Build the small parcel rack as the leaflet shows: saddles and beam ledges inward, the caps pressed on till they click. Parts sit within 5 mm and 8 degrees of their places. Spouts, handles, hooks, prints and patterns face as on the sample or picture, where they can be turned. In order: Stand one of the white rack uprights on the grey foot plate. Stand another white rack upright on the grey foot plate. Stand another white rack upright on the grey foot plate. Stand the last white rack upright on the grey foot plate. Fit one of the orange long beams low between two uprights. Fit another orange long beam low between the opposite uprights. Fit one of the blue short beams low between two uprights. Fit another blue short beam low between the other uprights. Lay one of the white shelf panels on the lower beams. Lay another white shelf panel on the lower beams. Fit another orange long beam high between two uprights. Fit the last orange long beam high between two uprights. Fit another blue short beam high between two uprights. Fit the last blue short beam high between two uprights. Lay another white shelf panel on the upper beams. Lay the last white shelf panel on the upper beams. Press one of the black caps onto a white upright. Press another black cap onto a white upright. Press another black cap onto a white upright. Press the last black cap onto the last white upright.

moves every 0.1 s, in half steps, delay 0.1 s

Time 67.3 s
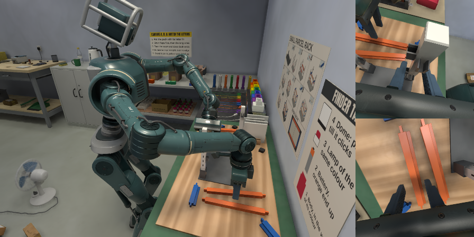C526 R549639378500600499529501596041e479566358 L524619418480571432404500529033e504551518

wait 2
R500502500 L502494506
R500506500 L504486514
R500512500 L503476527502502499500
R500516500 L498472542501506497508
R500512500 L484482554501514493500
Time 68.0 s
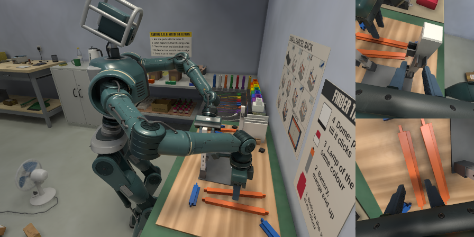C526 R549641378500600499529501596041e480567359 L525616423479572433404500530033e505546523

R500508500500498500500 L464498565504520490500
R500504500 L450510568507526486500
L447518565507528486500
L456516551506522489500
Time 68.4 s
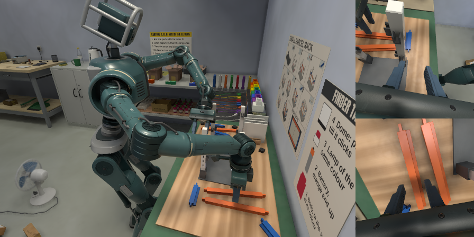C526 R549642378500600499528501596041e480567359 L518615435476575438410506542041e505541532

L474510530503514492500
L486506514
hold
hold
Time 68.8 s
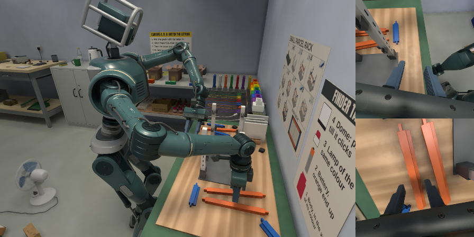C526 R549642378500600499528501596041e480567359 L511618443474578443416511553041e505538537

hold
R500506500 L500500500
R500514500
R498528501
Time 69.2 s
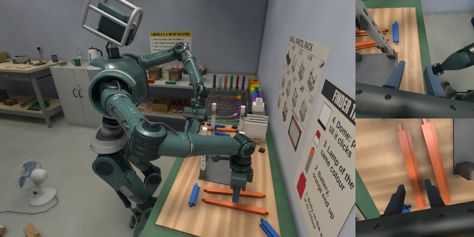C526 R549644378499600499528501596041e480568359 L511618443474578443416511553041e505538537

R498536501500502500500
R500540500
R503540501
R499534503
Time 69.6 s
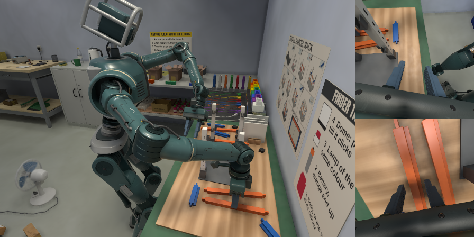C526 R548651378499600499529501596041e481570360 L511618443474578443416510553041e505538537

R500524500
R500516500
R500508500
hold
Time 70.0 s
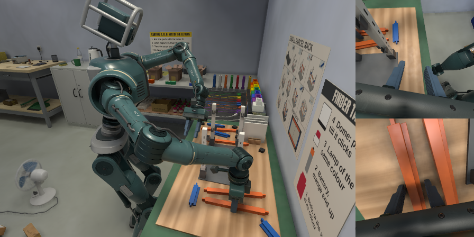C526 R548656378499600499529501596041e482572361 L511618443474578443416510553041e505538537

hold
R500500500502500499460
hold
R500500500500500500500
hold
